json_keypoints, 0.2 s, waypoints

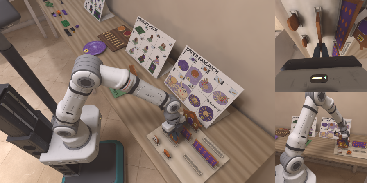R 606 -80 82, 17 -30 -94, 85 52 -1, 6. Base. Camera 433 -427 912, -1 62 -78, 100 -5 -5
{"arm": {"points": [584.7, -44.1, 194.7, 594.5, -86.4, 82.1, 616.8, -72.8, 81.9]}, "base": [0.0, 0.0, 0.000]}

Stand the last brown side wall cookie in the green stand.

{"arm": {"points": [584.6, -44.1, 210.7, 597.1, -84.9, 98.1, 614.2, -74.4, 98.0]}, "base": [-1.0, 0.0, 0.000]}
